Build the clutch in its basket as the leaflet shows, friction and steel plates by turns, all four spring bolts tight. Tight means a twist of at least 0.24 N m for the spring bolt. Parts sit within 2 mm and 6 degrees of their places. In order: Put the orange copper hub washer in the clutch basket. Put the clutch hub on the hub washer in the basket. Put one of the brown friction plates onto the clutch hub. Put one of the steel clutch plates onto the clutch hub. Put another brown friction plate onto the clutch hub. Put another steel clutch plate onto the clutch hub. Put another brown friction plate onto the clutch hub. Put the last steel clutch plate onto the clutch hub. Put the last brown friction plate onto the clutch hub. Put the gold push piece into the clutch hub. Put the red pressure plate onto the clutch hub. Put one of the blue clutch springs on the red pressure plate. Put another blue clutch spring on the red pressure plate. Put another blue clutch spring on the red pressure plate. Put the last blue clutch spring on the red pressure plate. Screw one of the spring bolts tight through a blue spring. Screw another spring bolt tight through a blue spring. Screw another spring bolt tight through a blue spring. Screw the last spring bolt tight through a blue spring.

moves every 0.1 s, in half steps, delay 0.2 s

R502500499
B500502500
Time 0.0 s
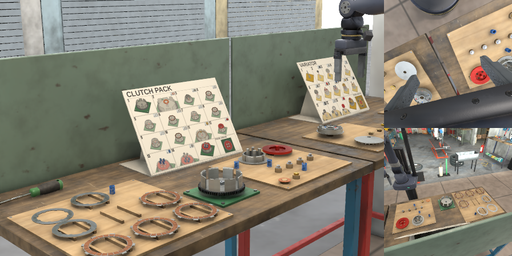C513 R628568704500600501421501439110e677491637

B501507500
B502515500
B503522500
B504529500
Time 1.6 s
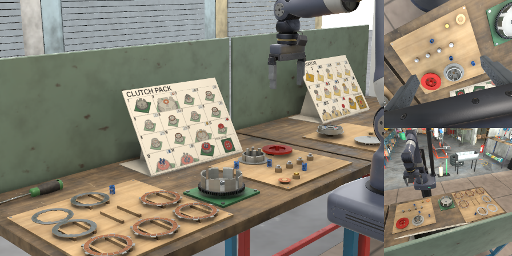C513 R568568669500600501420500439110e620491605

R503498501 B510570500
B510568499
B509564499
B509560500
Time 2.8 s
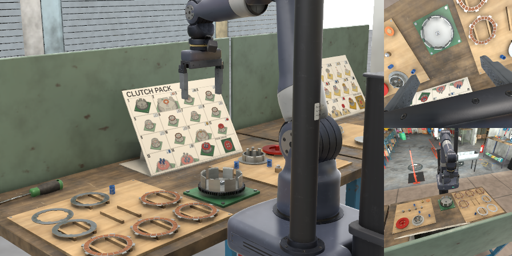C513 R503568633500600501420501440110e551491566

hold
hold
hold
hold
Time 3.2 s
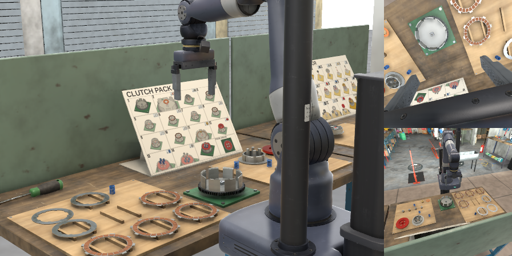C513 R500568632500600501420501440110e549491565

hold
hold
R514506503500508500460
R531516508500516500460
R549528511500524500460
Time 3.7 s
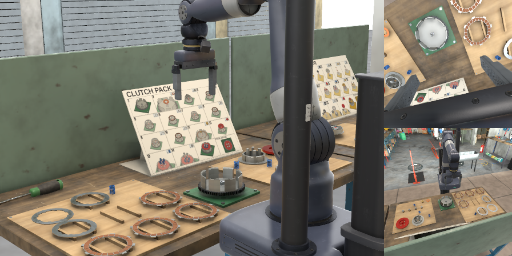C513 R500568632500600501420501440110e549491565

R561534513500530500460
R565536514500534500462
R566538515500536500500
R566540515500534500500
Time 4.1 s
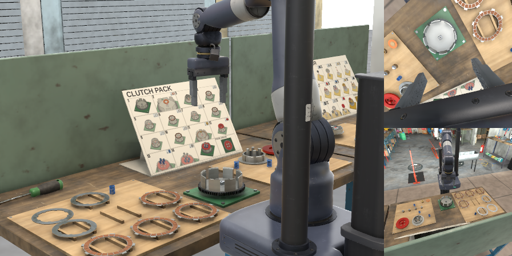C513 R511574634500600500410500457077e551490565

R566542515500534500500
R566542515500536500500
R566544515501536497500
R563542514501534497500
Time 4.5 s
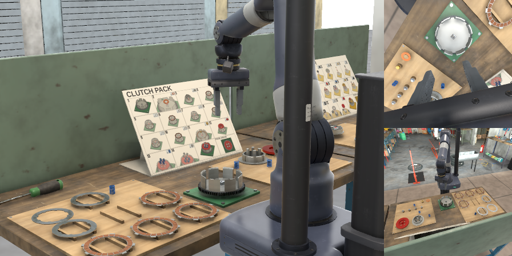C513 R525583638500600500402500482052e554490566

R563544514500534500500
R563546514500536500500
R561546515502536499500
R561548515502536499500
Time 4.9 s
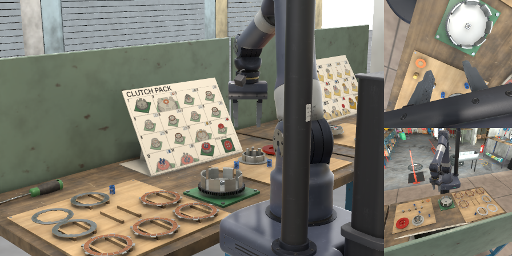C513 R539593641500600500400500509052e555491570

R559550514500534500500
R556552513500534500500
R554554513499536498500
R552556512499534498500
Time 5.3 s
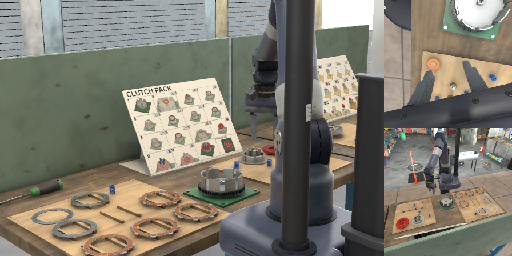C513 R552604644499600500406500535052e558493577

R549560511502534499500
R542562510502534499500
R533562507500534500500
R519552504500526500500
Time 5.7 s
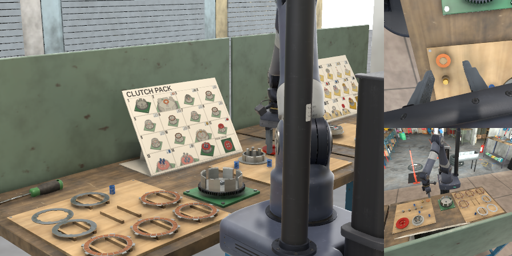C513 R563617647500600500419500558052e561497587

R509536501502516499500
R502518499502508499500
hold
hold
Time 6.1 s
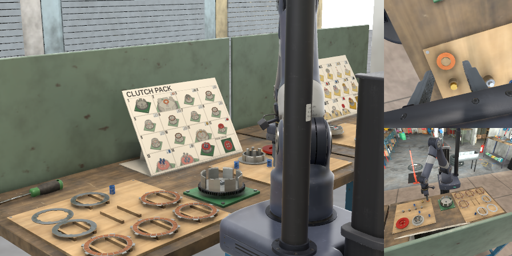C513 R567627648500600500430500571052e564501596

hold
hold
R501502497500486500500
R500506496500472500500
R500508494500466500500
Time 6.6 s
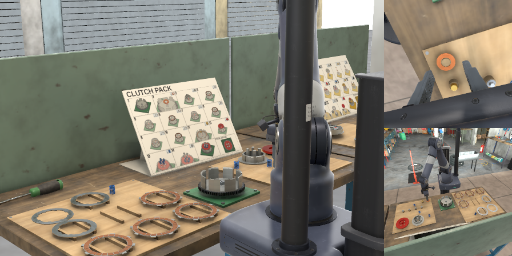C513 R567628647500600500427500569052e564502596

R500508496500464500500
R500508496500464500500
R499510498500466500500
R499510498500466500500
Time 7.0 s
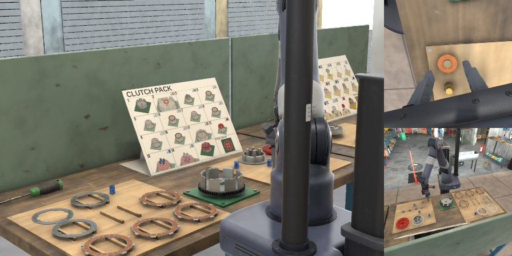C513 R567629647500600500414500550052e564502597

R499510498500466500500
R501508497500466500500
R502508499500466500500
R500508500500466500500
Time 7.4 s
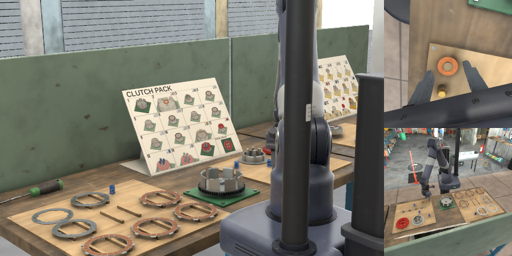C513 R567632646500600500404500527052e564503599

R500510500500468500500
R499516498500480500500
R501518497
R500512500
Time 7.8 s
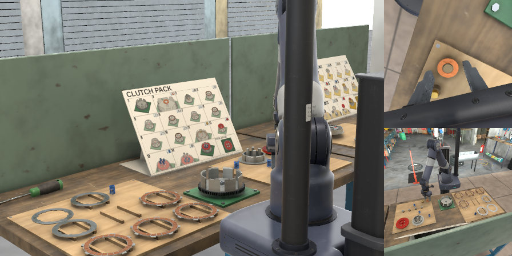C513 R567634647500600500400500502052e564504600

hold
hold
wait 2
R501500497500500500479
hold
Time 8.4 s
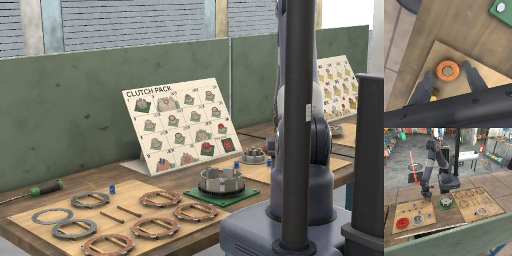C513 R567636647500600500400500502052e564505602

hold
R500498500
hold
hold
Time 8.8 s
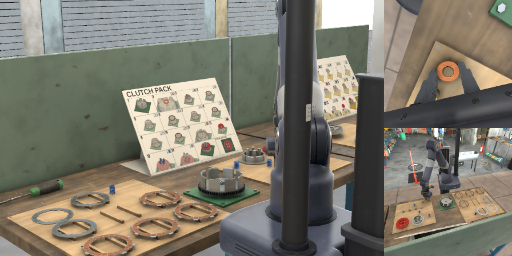C513 R567636646500600500400500502037e564505602

R499500498500500500490
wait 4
R500478500500504500500
R495456498500510500500
R477438491500520500500
R458432484500528500500
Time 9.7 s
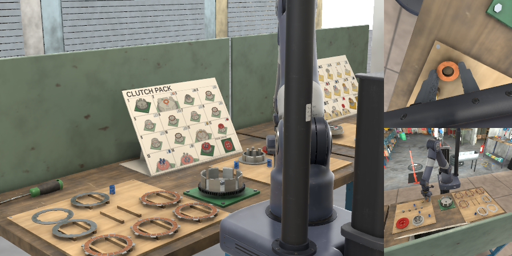C513 R567633646500600500400500504037e564505601

R433442476500534500500
R415460468500536500500
R405478466500536500500
R404490466500536500500
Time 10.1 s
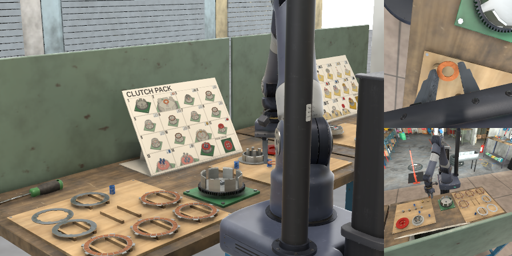C513 R555620643500600500403500526037e559498589

R404502466499538503500
R404508466499538503500
R407520469501536502500
R414530471500534500500
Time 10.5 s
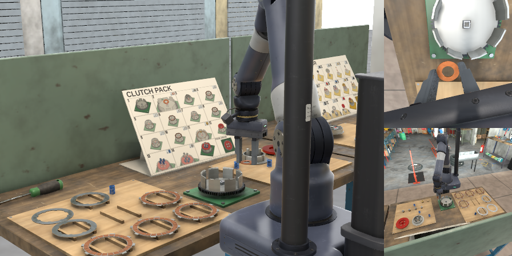C513 R534619636501600500414500552037e551496583

R443538479498528501500
R470536490499518503500
R490524495501510502500
hold
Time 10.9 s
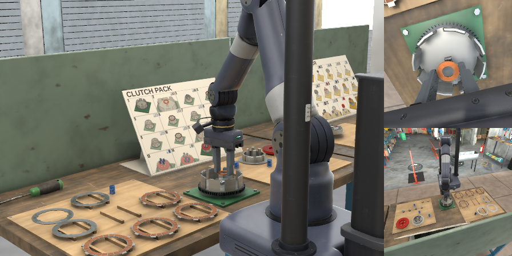C513 R518626630500600500429500570037e541499587

hold
hold
hold
R500508500
R500516500
